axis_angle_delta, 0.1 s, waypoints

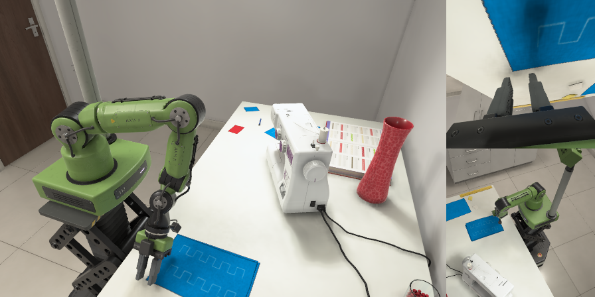R 286 -159 29, -2 -58 -82, 100 -4 0, 29. Camera 656 -521 788, -29 77 -56, 94 35 0

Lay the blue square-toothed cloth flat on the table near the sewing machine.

position: 0.1 0.0 -1.2; gripper: 2.1
